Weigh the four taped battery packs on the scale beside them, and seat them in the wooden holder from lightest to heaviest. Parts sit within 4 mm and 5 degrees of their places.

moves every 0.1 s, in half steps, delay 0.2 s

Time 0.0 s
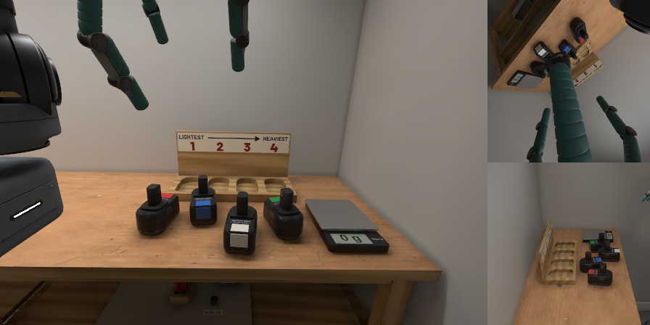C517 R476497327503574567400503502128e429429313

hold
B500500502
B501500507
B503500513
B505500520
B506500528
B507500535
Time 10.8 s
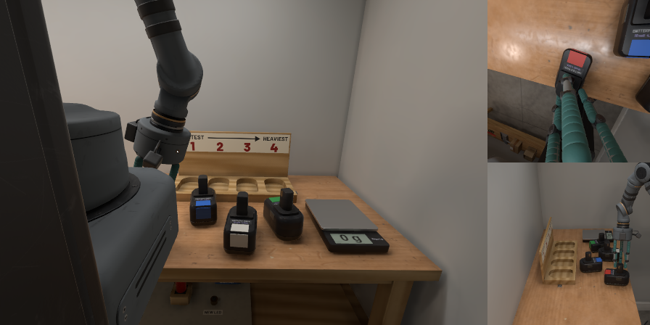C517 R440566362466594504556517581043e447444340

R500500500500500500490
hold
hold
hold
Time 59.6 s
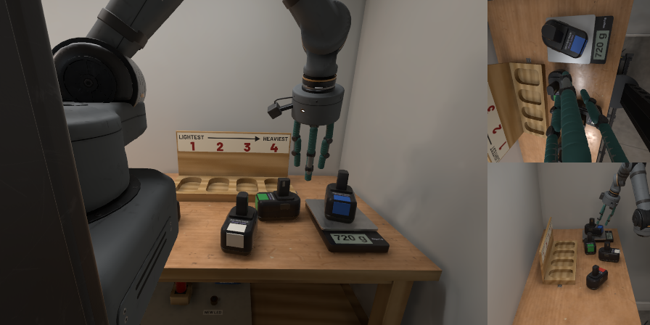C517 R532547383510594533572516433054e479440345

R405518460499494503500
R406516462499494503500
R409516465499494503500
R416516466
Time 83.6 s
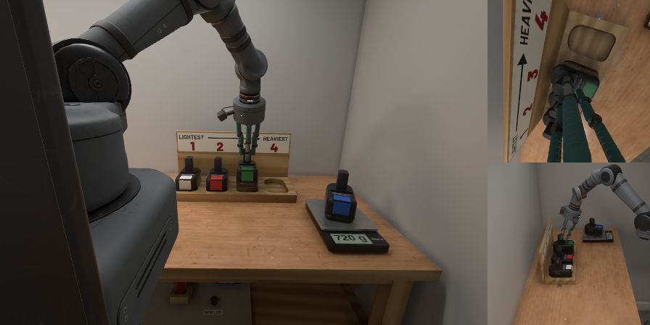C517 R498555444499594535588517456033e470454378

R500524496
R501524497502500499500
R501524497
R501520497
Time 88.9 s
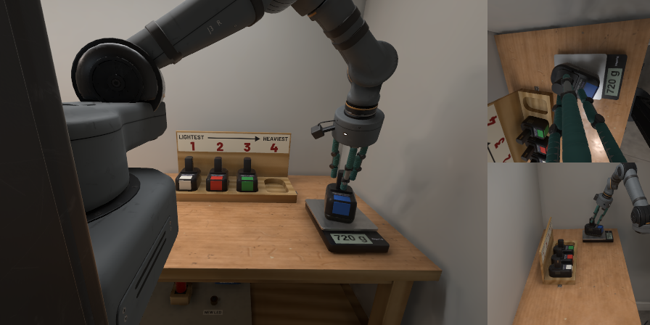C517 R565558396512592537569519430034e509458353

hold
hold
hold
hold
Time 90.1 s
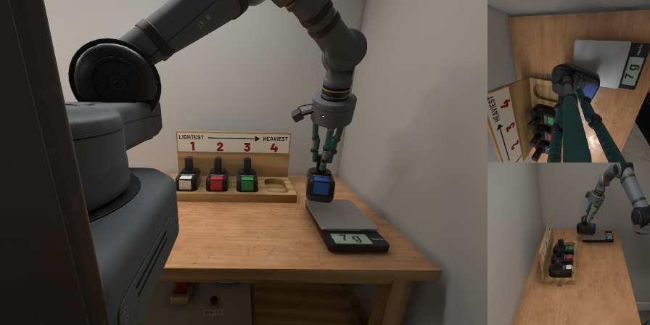C517 R550549414508593537576518438033e498453362

R433500583502480499500
R432502581500480500500
R433508578500484500500
R440510573502486499500
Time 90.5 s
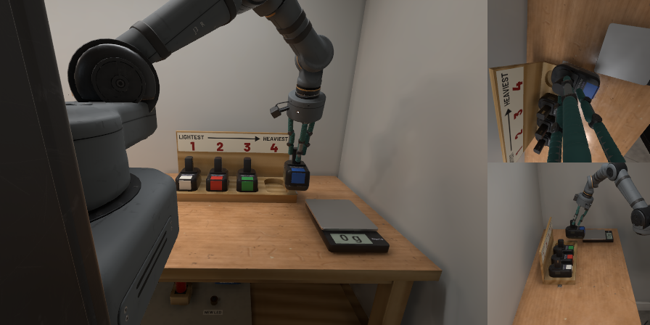C517 R535550432502593537585518450033e493456371

R457516551502490499500
R475518528
R491512510
hold
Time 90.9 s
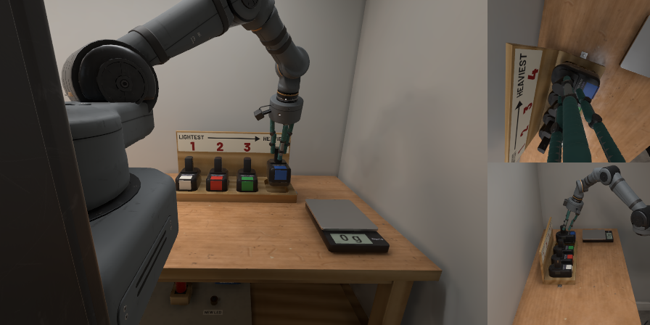C517 R525554444500593537588518456033e489460378

R501494497
hold
hold
R499506498503498501500
R501518497506498499500
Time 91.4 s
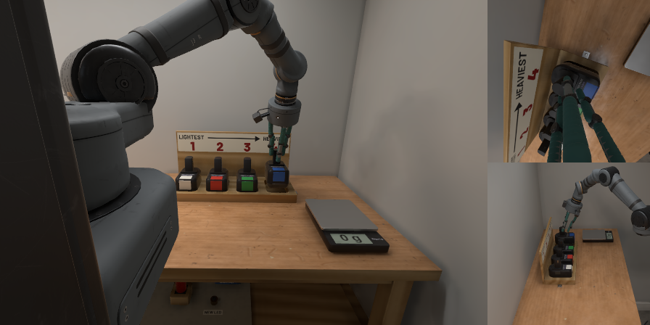C517 R525555445500593537588518456033e489460378

R503526497
R501524497
R499520498501500502500
R499518498
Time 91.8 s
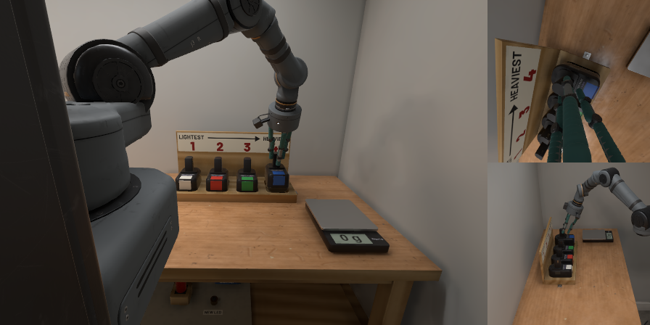C517 R526560444500592540588519457033e490463379

R501512497
R499508498500500500521
hold
hold
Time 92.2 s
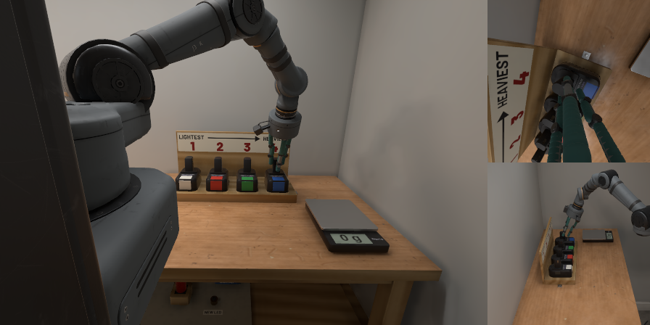C517 R526564445499592540588520457033e491465379

hold
hold
hold
hold
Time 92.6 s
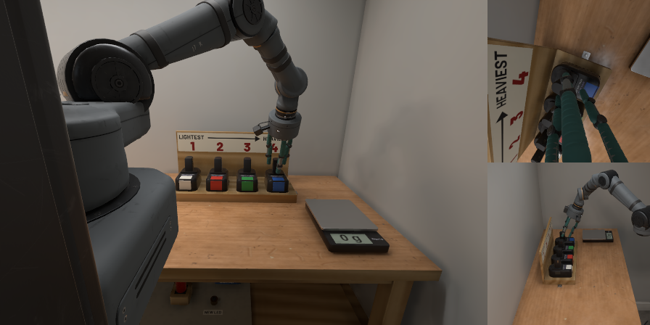C517 R526564444499592540588520457054e491465379

hold
R500476496
R499448487500500500540
R493424473500500500540
R482416458500500500540
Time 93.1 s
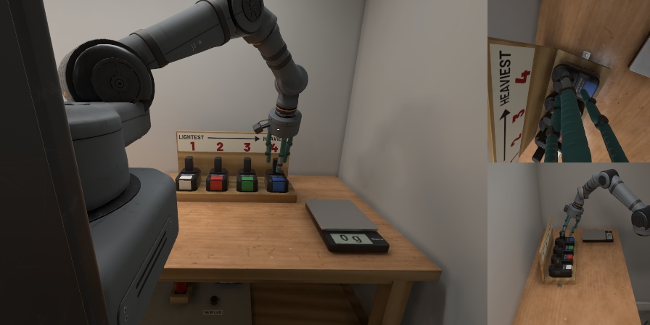C517 R525559443499592540588520458054e490461378

R467426442500500500540
R456444434498500501540
R460464443498500501540
R473478462498500501540
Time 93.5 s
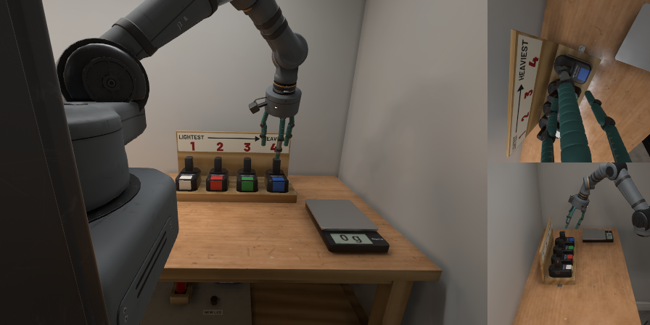C517 R519543432500591541588520457084e481448367

R487490480496498502535
hold
R500502500498500501500
hold
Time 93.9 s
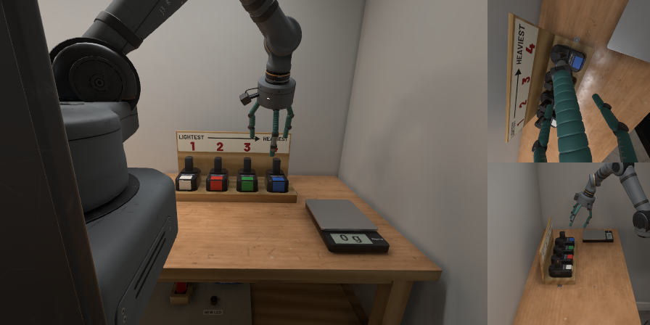C517 R516540427499592540589519458120e477444364

hold
hold
hold
hold
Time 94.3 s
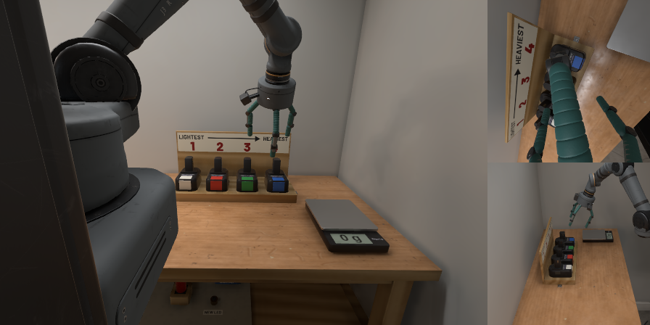C517 R516540427499592540588519457128e477444364

hold
hold
hold
hold
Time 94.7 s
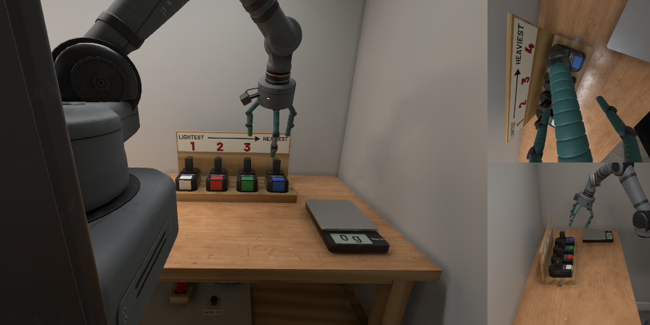C517 R516540427499592540588519457128e477444364

hold
hold
hold
hold
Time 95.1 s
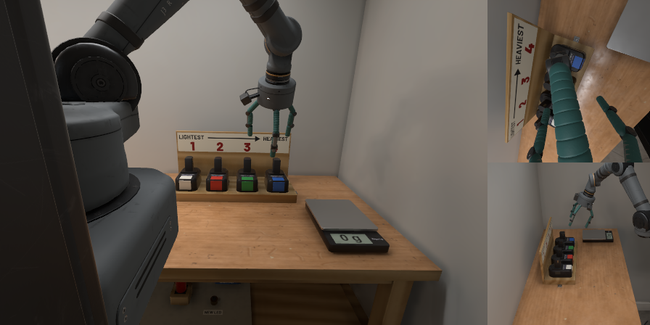C517 R516540427499592540588519457128e477444364

done
